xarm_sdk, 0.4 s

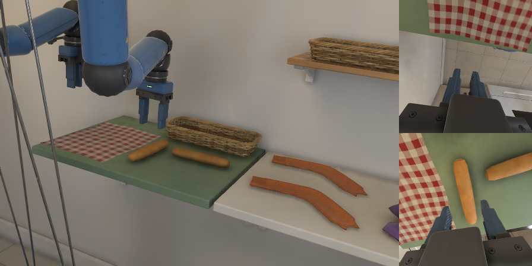R 443 -122 879, 0 0 -100, -4 -100 0, 54. L 477 209 928, 0 0 -100, -100 -1 0, 20. Base. Camera -545 -754 1234, 86 41 -31, 46 -88 10
right.set_servo_cartesian([442.5, -122.1, 878.5, -179.8, 0.0, -2.3])
right.set_gripper_position(488)
left.set_servo_cartesian([477.0, 209.1, 928.3, -179.9, 0.0, -89.2])
left.set_gripper_position(180)
base.move(0.0, 0.0, 0.0)

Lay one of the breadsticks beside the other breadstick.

right.set_servo_cartesian([442.9, -122.1, 843.1, -179.8, 0.0, -2.3])
left.set_servo_cartesian([477.5, 209.1, 892.7, -179.9, 0.0, -89.2])
base.move(0.1, -0.1, 0.0)
